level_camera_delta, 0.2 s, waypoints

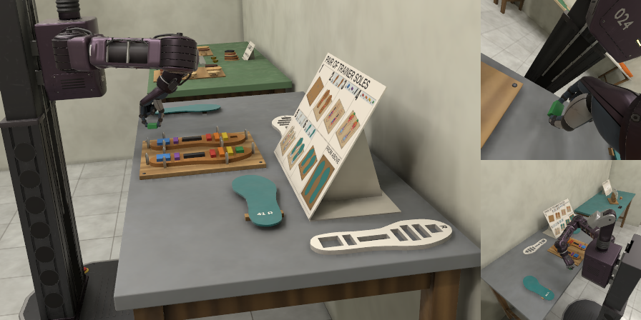R -295 460 1625, 0 100 0, -100 0 8, 14, tips 13 21 104, 13 58 105, 6 37 54, -8 34 49, -18 34 44. Base. Camera 502, -2 34 94, 100 5 0

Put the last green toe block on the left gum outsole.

R530460490497516500486t501513497i502487497m500500500r500500499l500500500 B500500500
